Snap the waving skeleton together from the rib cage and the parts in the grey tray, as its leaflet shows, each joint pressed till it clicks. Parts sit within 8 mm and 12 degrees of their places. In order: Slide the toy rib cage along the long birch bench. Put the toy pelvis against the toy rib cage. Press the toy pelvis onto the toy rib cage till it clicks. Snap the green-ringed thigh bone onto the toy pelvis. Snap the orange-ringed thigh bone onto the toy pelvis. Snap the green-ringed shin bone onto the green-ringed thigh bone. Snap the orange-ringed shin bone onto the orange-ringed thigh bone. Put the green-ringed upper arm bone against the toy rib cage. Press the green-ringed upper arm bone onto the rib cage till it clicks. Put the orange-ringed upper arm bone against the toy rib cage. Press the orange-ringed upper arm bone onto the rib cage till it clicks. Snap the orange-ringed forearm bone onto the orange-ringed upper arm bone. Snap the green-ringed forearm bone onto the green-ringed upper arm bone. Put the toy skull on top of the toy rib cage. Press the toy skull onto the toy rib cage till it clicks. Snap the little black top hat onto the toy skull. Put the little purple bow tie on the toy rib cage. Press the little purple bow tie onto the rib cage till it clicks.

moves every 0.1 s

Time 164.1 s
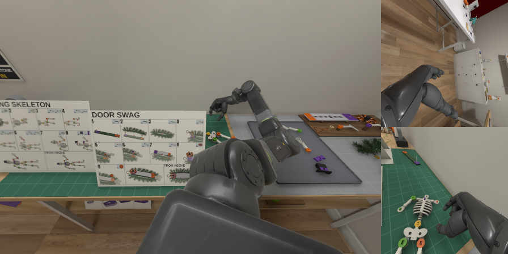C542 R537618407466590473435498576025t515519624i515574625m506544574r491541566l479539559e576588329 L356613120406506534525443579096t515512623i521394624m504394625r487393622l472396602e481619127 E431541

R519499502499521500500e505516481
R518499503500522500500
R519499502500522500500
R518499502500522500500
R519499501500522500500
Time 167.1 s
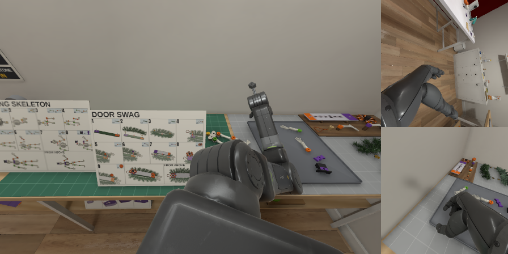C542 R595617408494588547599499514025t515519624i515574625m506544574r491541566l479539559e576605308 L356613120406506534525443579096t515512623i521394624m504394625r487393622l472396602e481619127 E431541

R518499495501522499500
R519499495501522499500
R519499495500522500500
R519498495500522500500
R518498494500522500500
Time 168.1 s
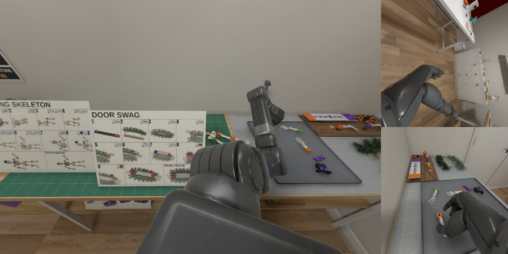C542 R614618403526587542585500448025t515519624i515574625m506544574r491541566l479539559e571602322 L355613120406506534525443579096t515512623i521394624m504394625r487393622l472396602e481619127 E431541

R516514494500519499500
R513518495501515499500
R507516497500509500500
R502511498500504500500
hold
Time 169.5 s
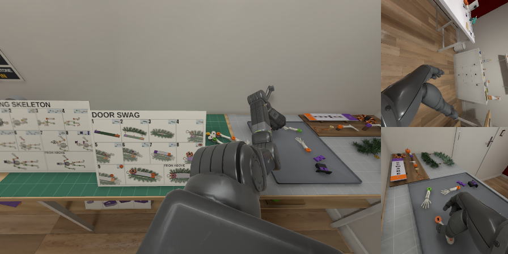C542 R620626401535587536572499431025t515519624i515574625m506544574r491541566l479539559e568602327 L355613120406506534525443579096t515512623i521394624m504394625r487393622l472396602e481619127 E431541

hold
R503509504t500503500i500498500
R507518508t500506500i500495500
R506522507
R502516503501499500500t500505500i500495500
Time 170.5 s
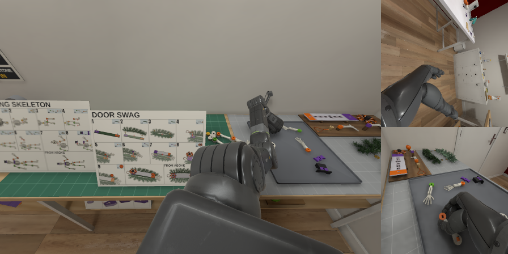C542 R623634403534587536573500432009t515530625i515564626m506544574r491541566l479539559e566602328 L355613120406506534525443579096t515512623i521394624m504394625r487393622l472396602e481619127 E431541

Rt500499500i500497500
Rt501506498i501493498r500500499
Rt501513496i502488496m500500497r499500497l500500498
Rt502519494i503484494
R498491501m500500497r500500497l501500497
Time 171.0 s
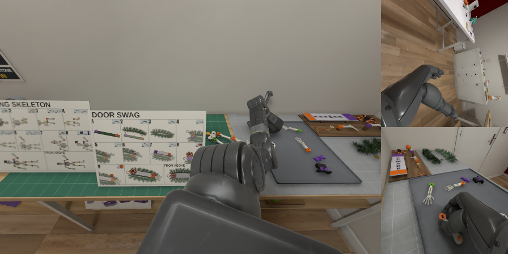C542 R623634403534587536573500432007t515531624i516561625m506544572r490541564l479539558e566602328 L355613120406506534525443579096t515512623i521394624m504394625r487393622l472396602e481619127 E431541

R497479501500498500500i502484494m500500497r500500497e507494499
R491466504500494500500m500500497l501501498e510493497
R484457507500488500500m500500497r500500497l500500498e511494494
R477459510500482500500e509497492
R474470512500479500500m500500497r500501497l500500498e507500490
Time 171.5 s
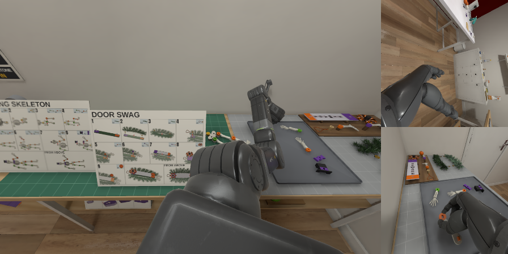C542 R617619406529587541582500442007t515531624i515561625m506544568r490540560l479540555e570600326 L356613120406506534525443579096t515512623i521394624m504394625r487393622l472396602e481619127 E431541

R473484512500478500500
R473493513500478500500m500500497r500501497l500501498
R472497512500478500500
R472499511500478500500m500500497r500501498l500501498
R472499511500477500500
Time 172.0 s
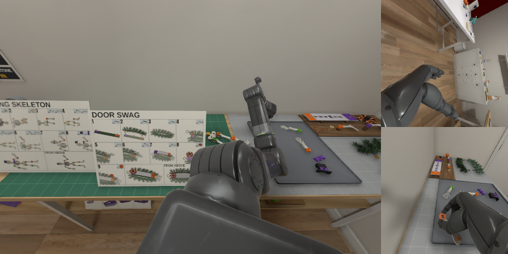C542 R603615412511587548598500478007t515531624i515561625m507544564r490542557l478541552e571603321 L355613120406506534525443579096t515512623i521394624m504394625r487393622l472396602e481619127 E431541

R472499510500477500500e505505487
R472498510500477500500e506503488
R472499509500478500500e506502489
R472499509500478500500
R472499508500478500500
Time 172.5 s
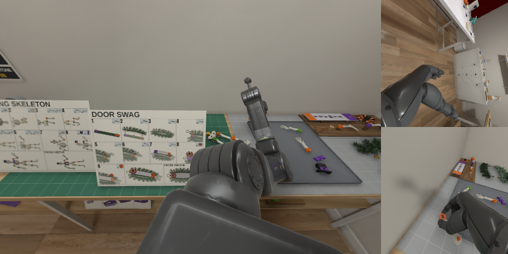C542 R589615417493587549599499515007t515531624i515561625m507544563r490542556l478541551e573604317 L356613120406506534525443579096t515512623i521394624m504394625r487393622l472396602e481619127 E431541

R472499508500477500500
R472498508500477500500
R472499507500478501500
R472499507500478501500e505497494
R472500506500478500500e506496495
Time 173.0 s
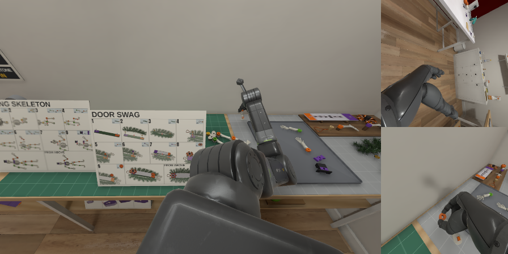C542 R576615420476587543587500549007t515531624i515561625m507544563r490542556l478541551e574604314 L356613120406506534525443579096t515512623i521394624m504394625r487393622l472396602e481619127 E431541

R472499506500478500500e506495496
R471499505500478500500
R471498505500477500500
R471499505500477500500
R471499504500478501500
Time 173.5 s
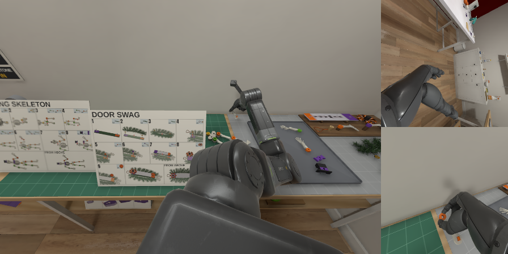C542 R562615422462587531563500577007t515531624i515561625m507544563r490542556l478541551e576602314 L356613120406506534525443579096t515512623i521394624m504394625r487393622l472396602e481619127 E431541

R471499504500478501500
R471499503500478500500
R472499503500477500500
R472499502500478500500
R471499501500478500500
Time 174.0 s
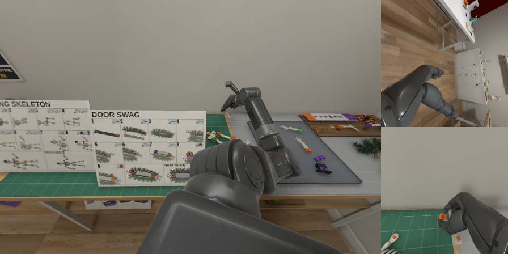C542 R549615422453587516532500595007t515531624i515561625m507544563r490542556l478541551e577599318 L356613120406506534525443579096t515512623i521394624m504394625r487393622l472396602e481619127 E431541

R471499501501478500500
R471499500500477500500
R471499500500477501500
R471499499500478500500
R471499499500478500500
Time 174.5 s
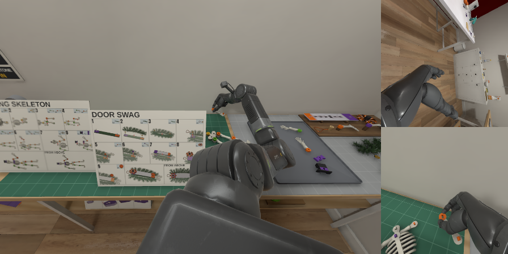C542 R535615421450587498495500600007t515531624i515561625m507544563r490542556l478541551e574596324 L356613120406506534525443579096t515512623i521394624m504394625r487393622l472396602e481619126 E431541

R471501499500478500500
R471503498500478500500
R471512497500478500500
R472522497500478500500
R477531497500481500500
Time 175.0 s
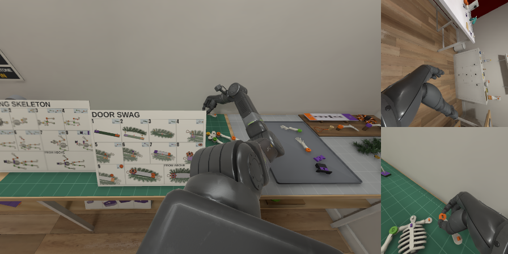C542 R522621420454587480460500592007t515531624i515561625m507544563r490542556l478541551e568595332 L356613120406506534525443579096t515512623i521394624m504394625r487393622l472396602e481619127 E431541

R484532498500488500500
R492525498500494500500e494504502
R496513499
hold
hold
hold
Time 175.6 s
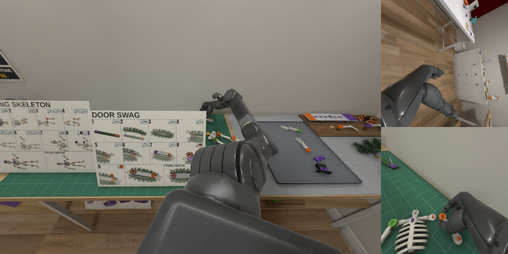C542 R519630419456587477453500588007t515531624i515561625m507544563r490542556l478541551e565596334 L356613120406506534525443579096t515512623i521394624m504394625r487393622l472396602e481619127 E431541

hold
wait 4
R493500496501501499500
R486501492501503498500
R481501489502504498500
R482501489502503498500
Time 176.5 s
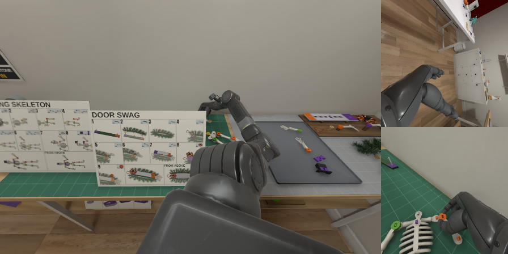C542 R516630417457588479455499589007t515531624i515561625m507544563r490542556l478541551e566598331 L356613120406506534525443579096t515512623i521394624m504394625r487393622l472396602e481619126 E431541

R488502493
R494504497500501499500
R498505500
R499505500500500500500
R499506500
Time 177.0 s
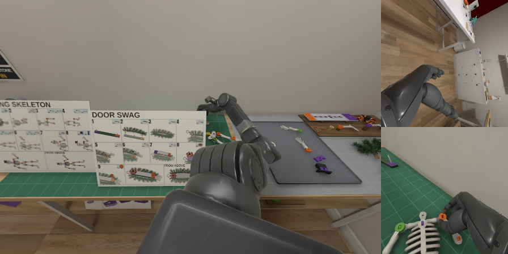C542 R513633415458589481457499590007t515531624i515561625m507544563r490542556l478541551e566600330 L356613120406506534525443579096t515512623i521394624m504394625r487393622l472396602e481619127 E431541

R499506500
R499504500
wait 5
R499501499
hold
hold
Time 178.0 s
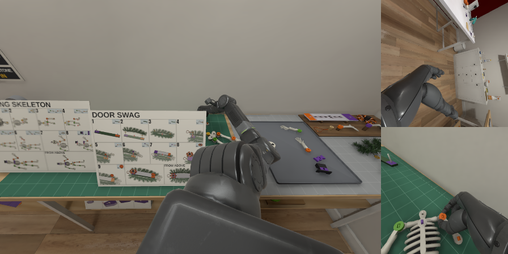C542 R513634415458589481457499590008t515530624i515562626m507544563r490542556l478541551e566601330 L356613120406506534525443579096t515512623i521394624m504394625r487393622l472396602e481619127 E431541

hold
Rt501509498i501492498
Rt499500500i500499500
Rt500499500i500501500
Rt500498500i500501500
Rt500498500i500502500
Rt500498500i500502500
R499499500
Ri500502500m500500502r500499502l500499501
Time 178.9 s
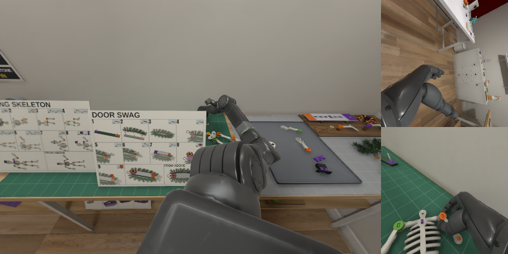C542 R513635415458589481457499590012t515528624i515565625m507544563r490542556l478541551e566601329 L356613120406506534525443579096t515512623i521394624m504394625r487393622l472396602e481619127 E431541

Rm500500506r500497503l501498503
Rm500499509r500499506l500499505
Rr500499504l500499504
R499498500m500500505r500500503
R499495500r500500502l501500502
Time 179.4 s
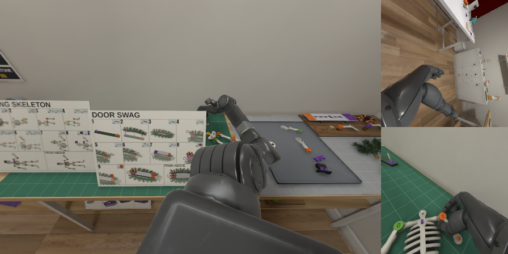C542 R513635415458589481457499590012t515527624i515566626m507543572r490540562l478539556e566601329 L356613120406506534525443579096t515512623i521394624m504394625r487393622l472396602e481619127 E431541

R499490500m500500502r500500502
R499489500r500500502l501500502
Rr500500502l500500502
Rr500500502
hold
Rm500501501l500500501
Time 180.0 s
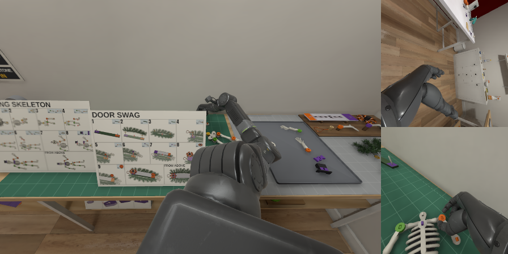C542 R513632415458589481457499590012t515527624i515566626m507543574r490540566l479539559e567600330 L356613120406506534525443579096t515512623i521394624m504394625r487393622l472396602e481619127 E431541

Rt500503500i500497500
R498498499t500505500i500495500
R498497499i500495500
R499497499t500504500i500494500
Rt500504500i500494500
Rt500504500i501494500
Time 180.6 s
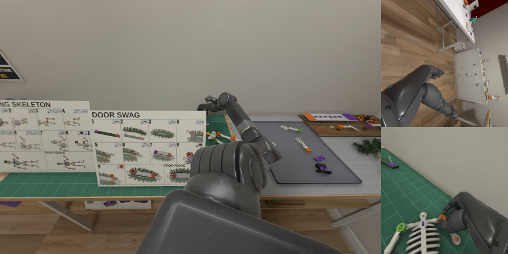C542 R513631415458589481457499590003t515533624i516559626m507544574r490540566l479539560e567600330 L356613120406506534525443579096t515512623i521394624m504394625r487393622l472396602e481619127 E431541

Rt500504500i501494500
Rt500504500i501494500
R499501500t500504500i501495499
R499504500t500504500
R499507500t500505500
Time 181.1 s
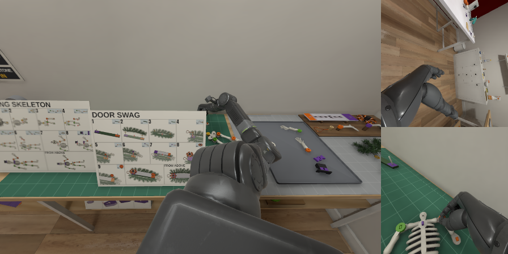C542 R513631415457588481457499590000t515538625i517551625m507544574r490540566l479539560e567600330 L356613120406506534525443579096t515512623i521394624m504394625r487393622l472396602e481619127 E431541

R499508499t500505499i500496499
R499508499t501515494i502486495m500500497r500500498l500500498
R499504499t503525488i504477488r500500497l501500497
R499501500t504528486i506474485m500500497
R499499500i505476486m500500497r500500497l501501497
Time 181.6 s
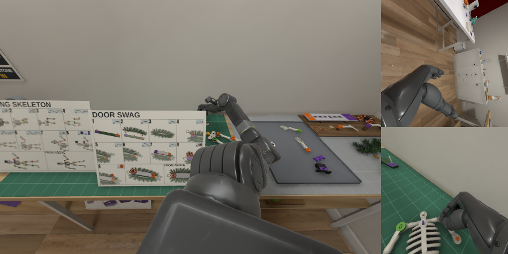C542 R513632415457588481457498590000t514539624i517548624m507544572r491540563l479539557e566600330 L356614120406506534525443579096t515512623i521394624m504394625r487393622l472396602e481619127 E431541

Rt504527487m500500497r500500497
Rm500500497l500500498
Rm500500497r500500497l500500498
Rm500500497l500500498
Rt505522490i504480489m500500499
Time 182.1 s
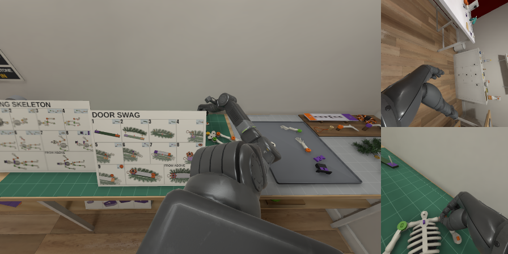C542 R513632415458589481457499590000t513541623i517548624m507544566r491540559l479540553e566600330 L356613120406506534525443579096t515512623i521394624m504394625r487393622l472396602e481619127 E431541

R500499500t503506496i501497497m500500503r500500502l500500502
R500497500t502486500i499517501m499500506r500500504l500499505
R500494500t501479501i498524501m499500507r500499504l500499505
R507487497t500481502
R521480492m500500502r499500502l500500502
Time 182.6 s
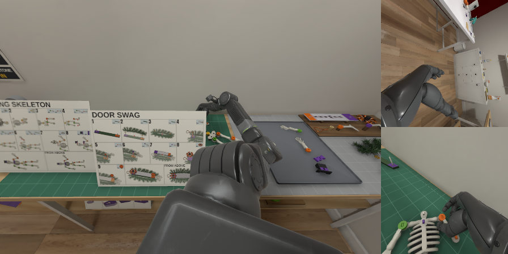C542 R514630415458589481457499590018t515524624i516570625m506544574r491539563l479539558e567599329 L356613120406506534525443579096t515512623i521394624m504394625r487393622l472396602e481619126 E431541

R536478486t500497500
R547482482r500500502
R549488481r500500502e520496478
R546493482r500501501e518496480
R534496487r500501501e512497485
